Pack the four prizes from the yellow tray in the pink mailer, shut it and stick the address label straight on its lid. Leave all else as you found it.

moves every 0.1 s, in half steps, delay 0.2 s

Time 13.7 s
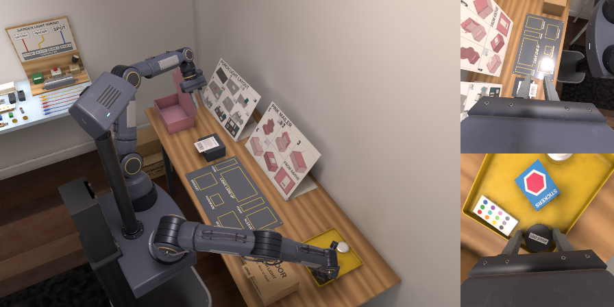C547 R593868424512596525590500456064e523763396 L464774579530585456417500444026e394711544

R498500501500500500460
R498500499500500500460
hold
hold
R496500501500500500460
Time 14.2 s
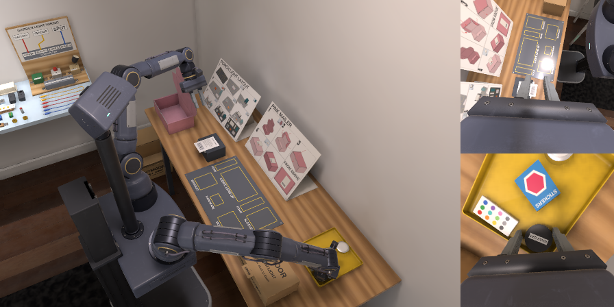C547 R593868424512596525590500456060e523763396 L464774579530585456417500444026e394711544

R496500501500500500490
R496500501500500500490
R498500499500500500490
hold
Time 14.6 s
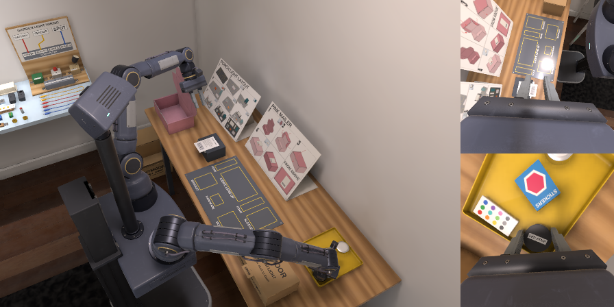C547 R593868424512596525590500456056e523763397 L464774579530585456417500444026e394711544

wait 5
R494498502
hold
hold
hold
R498476499
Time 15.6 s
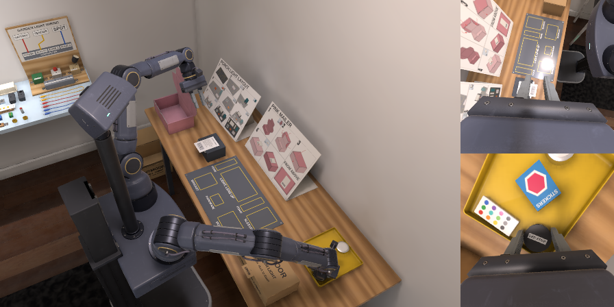C547 R592868424512596525590500456056e523763397 L464774579530585456417500444026e394711544

R496452501499502498500
R488448510496514495500
R476460519493526492500
R459468537492530494500
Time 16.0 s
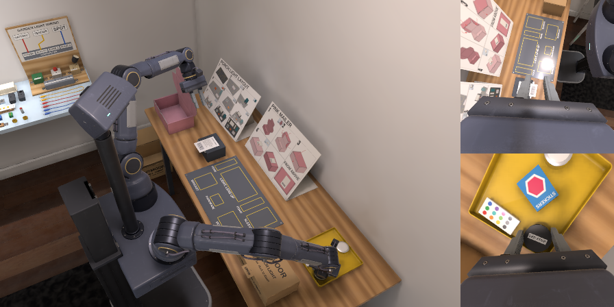C547 R592860425514596523588498453056e521755397 L464774579530585456417500444026e394711544

R442468552494532495500
R432470561497532497500
R427468563499532498500
R426468561502532499500
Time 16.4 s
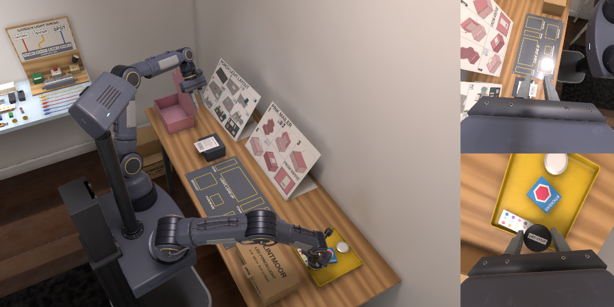C547 R581853435523596515575492434056e515739408 L464774579530585456417500444026e394711544

R428470561504532501500
R426470561505530503500
R424470560505530503500
R424470560505530503500
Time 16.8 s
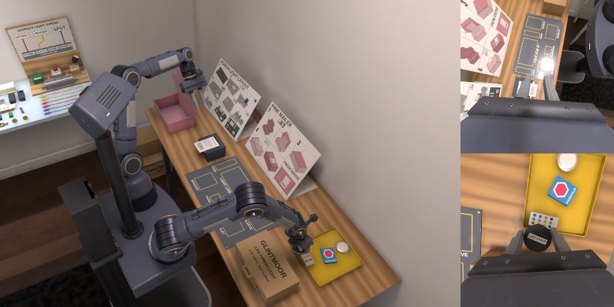C547 R566847449526596512557494418056e506727422 L464774579530585456417500444026e394711544

R422468562505530503500
R422470560505530503500
R428474554505528503500
R452482535503518503500
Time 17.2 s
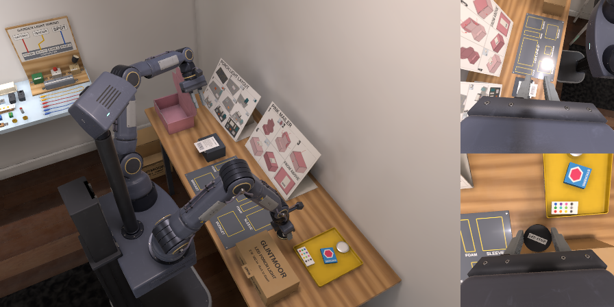C547 R552841460527596509541498409056e494718436 L464774579530585456417500444026e394711544

hold
R498500499
hold
hold
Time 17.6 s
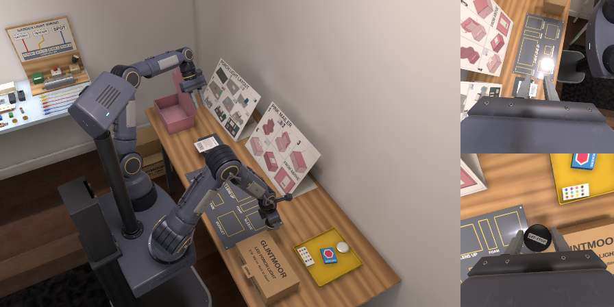C547 R544838466526596508530500405056e488715440 L464774579530585456417500444026e394711544

B501505506
B503514516
B505525527
R495500503499500498500 B507535538
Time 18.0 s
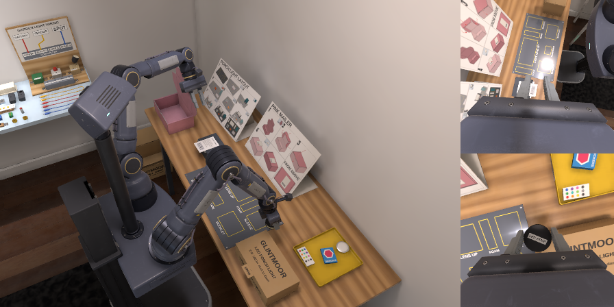C547 R544838468526596509532500405056e488715444 L462774580530585457418500443026e391711546

B508544547
B509552556
B509558564
B509563569
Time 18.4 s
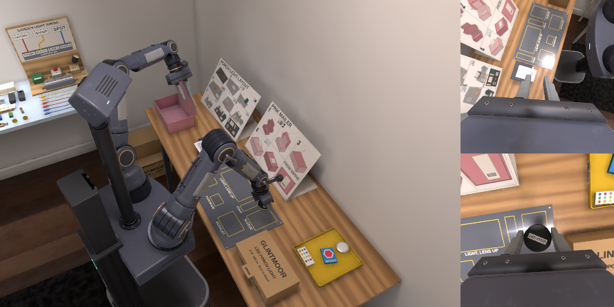C547 R532838506524596513545500411056e480715472 L435774605536585462427500432026e371711560

B510568574
B511570576
B510569575
B510566571
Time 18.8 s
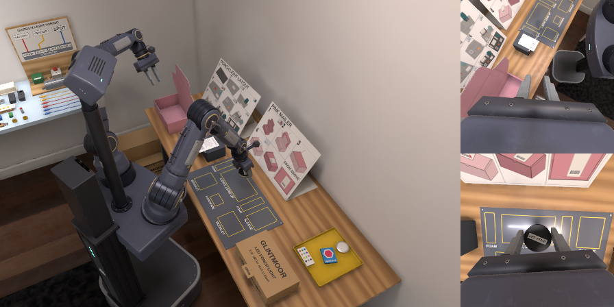C547 R505838557521596517563500422056e461715513 L389774634543585470443500418026e336711576

R503500492 B510565570
B509558564
B508551557
B506545550
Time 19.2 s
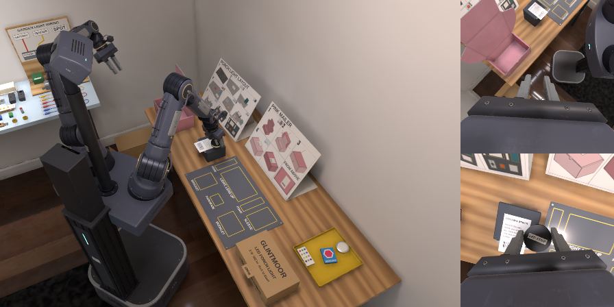C547 R473838595518596521576500434056e436715547 L345774650548585478458500409026e301711584

B505535539
B505525528
B503514516
hold
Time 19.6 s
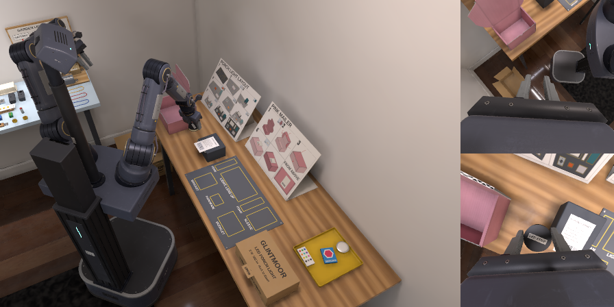C547 R446838620515596523584499446056e417716565 L311775657551585484471500404026e278711585

hold
hold
hold
hold
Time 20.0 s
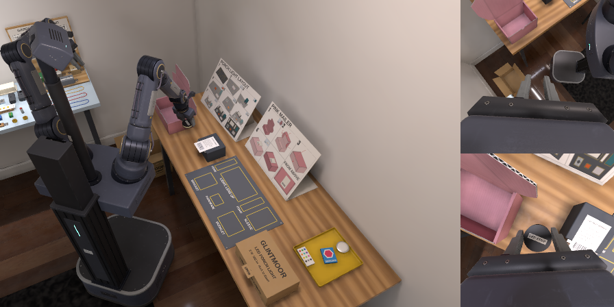C547 R443838621515596524585500447056e416715566 L308773656551585486472501404026e277711585

hold
hold
R482500536501506503500
R463502575503512503500
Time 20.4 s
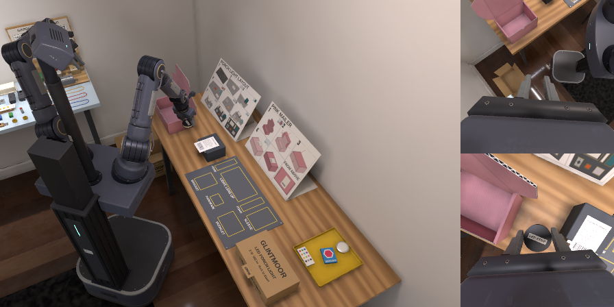C547 R443838622515596523584500446056e416715566 L308774656551585486472500404026e277711585

R453504593503516503500
R456504590504516502500
R457502588504516502500
R457504588504518502500
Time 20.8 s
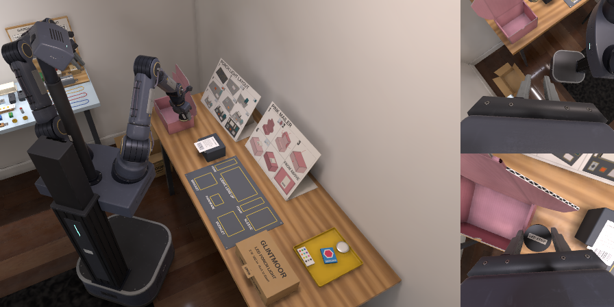C547 R435838640515596523579503438056e408721576 L308774656551585486472500404026e277711585

R456506590502518501500
R457510588501518498500
R465514581497520497500
R472524573495520496500
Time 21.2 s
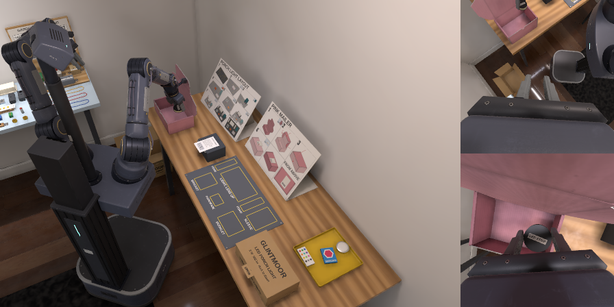C547 R426840659518596522570503428056e397731587 L308774656551585486472500404026e277711585

R492554542496512498500
R511586516
R518594504
R517588501
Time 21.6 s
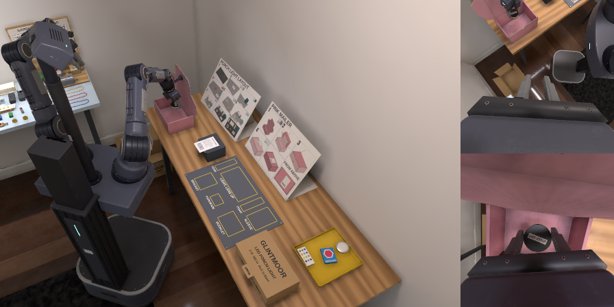C547 R423850670521596517562500422056e393747596 L308774656551585486472500404026e277711585

R509572500
R503556497501500498510
R502532496501500498509
hold
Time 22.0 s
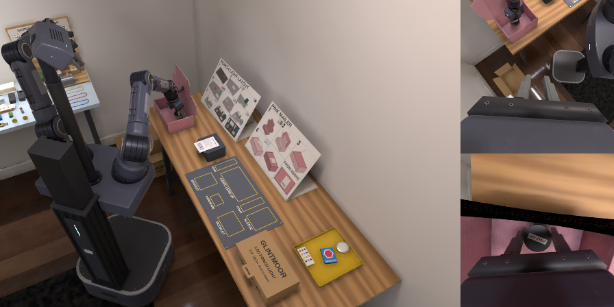C547 R425867670522596517563499422056e395758601 L308774656551585486472500404026e277711585

R502500496
hold
hold
hold
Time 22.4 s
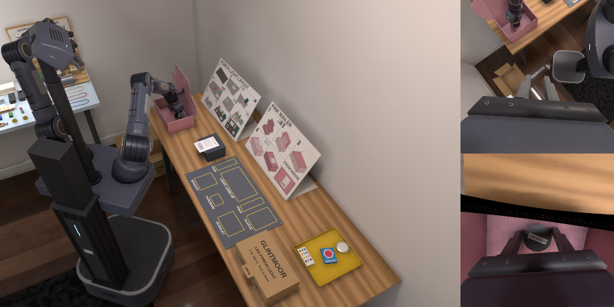C547 R425868670522596517563500422065e395759601 L308774656551585486472500404026e277711585

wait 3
R502500496
hold
hold
R502474496
R501446494502500501517
R497422481505500502500
R495414463509500504500
R504412445509500504500
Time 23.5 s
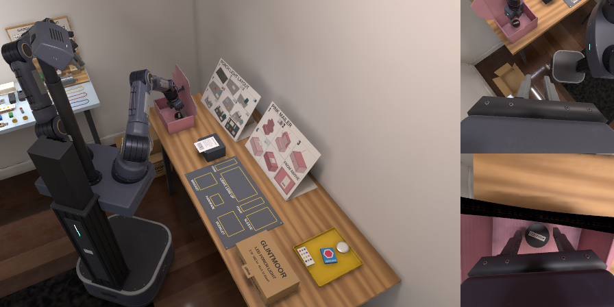C547 R425858669521596519563501422068e395751598 L308774656551585486472500404026e277711585

R515422430507500503500
R526430422505500504500
R532436422503500503500
R538438423503500503500
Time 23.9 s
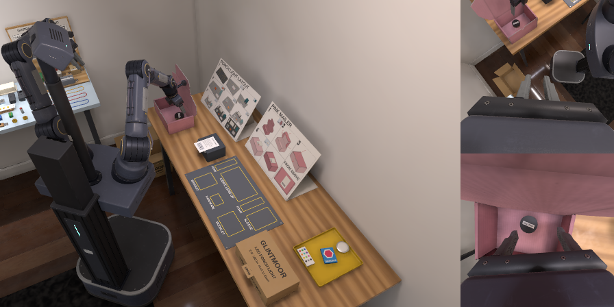C547 R428841656518595525562508422082e398730585 L308774656551585486472500404026e277711585

R544436425503500503500
R551432433505500504500
R557430444505498504500
R567428457505498504500
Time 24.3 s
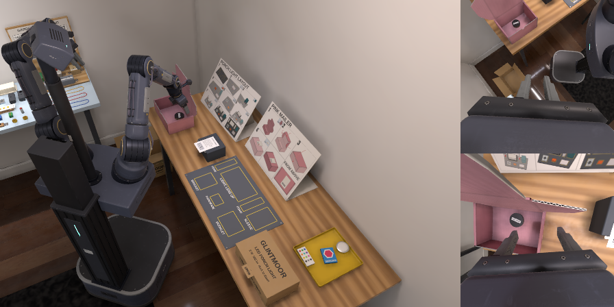C547 R436827641516595528563512423082e406716570 L308774656551585486472500404026e277711585

R574430471505496502500
R584446489504496500500
R592468503501494498500
R595508513494494493500
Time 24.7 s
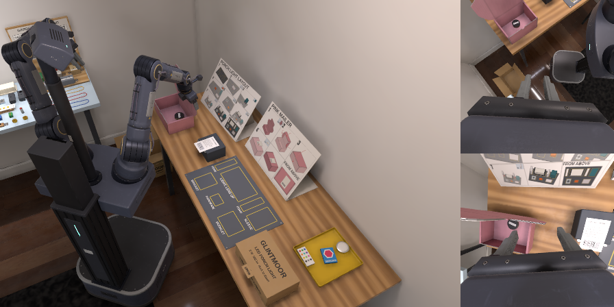C547 R452813635513594532564516425082e417710557 L308774656551585486472500404026e277711585

R591540516491494492500
R575568513488494493500
R567582507488494493500
R557590503488492493500
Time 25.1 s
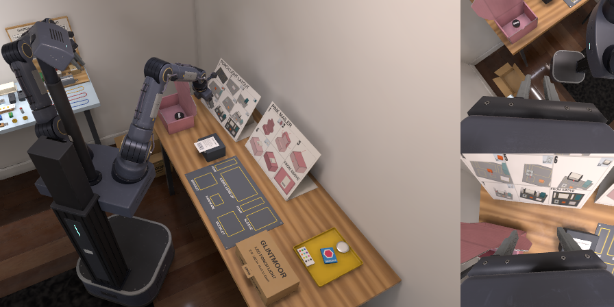C547 R471819638516595527568509428082e426719565 L308774656551585486472500404026e277711585

R555586500488492493500
R533556499
hold
hold
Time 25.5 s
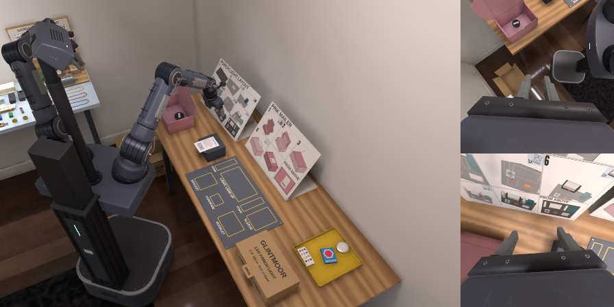C547 R482836639519596520572500431082e432731575 L308774656551585486472500404026e277711585

R499498497
hold
B499495495
B497486484
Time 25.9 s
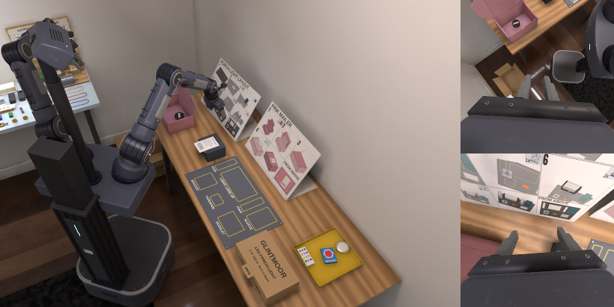C547 R482836639519596520572500431082e432731575 L308774656551585486472500404026e277711585

B494475473
B491465462
B487456452
R497504503 B484447442
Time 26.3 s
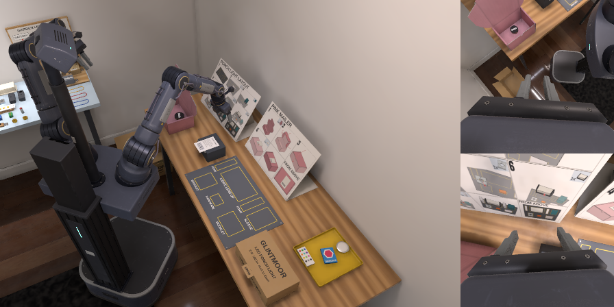C547 R498835624520596519567500425082e444731565 L326773653550585482465501406026e290711585

B483443437
R494498498500498500500 B482439431
B481435426
B481433424
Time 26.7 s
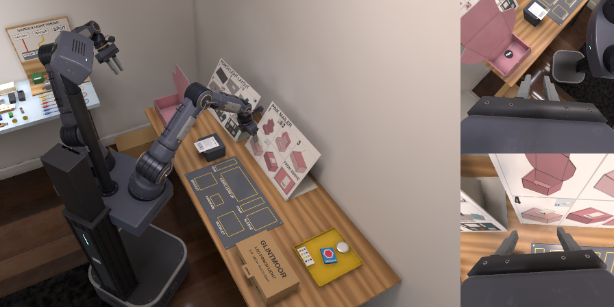C547 R534836581523596514552500415082e471731531 L371775642546585473449500414026e323711580

B480432423
B481436427
B482438429
B484443436
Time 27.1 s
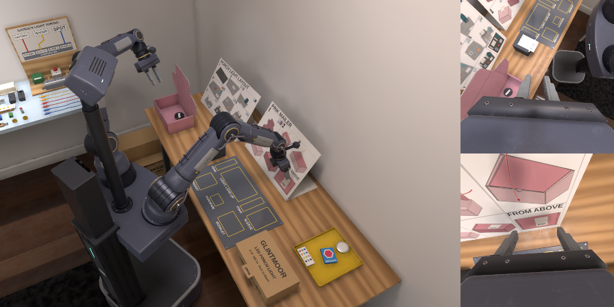C547 R570836513526596509530500405082e494731486 L426774611538585463429500429026e360711565

B486449443
B489457452
B491466461
B494476473
